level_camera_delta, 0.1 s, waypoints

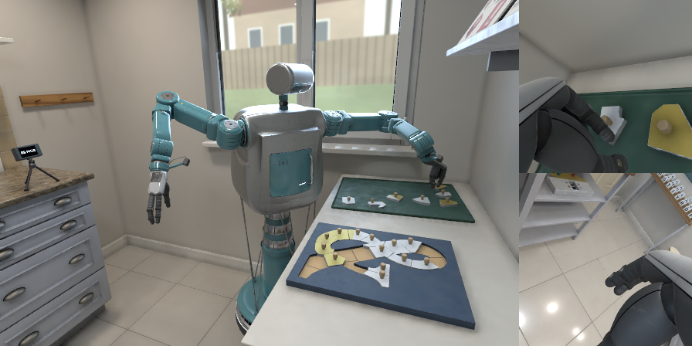R -348 405 954, -2 100 5, -6 5 -100, 96, tips 15 -12 123, 21 106 124, 4 106 125. L 735 449 1233, 0 100 0, -89 0 -45, 9, tips 15 -30 124, 15 -64 126, 6 -43 74. Base. Camera 527, -1 28 96, 100 4 0

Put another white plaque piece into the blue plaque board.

R500500500499500500500 L552505537500479499499t500500501i501501500m500500500 B500500500
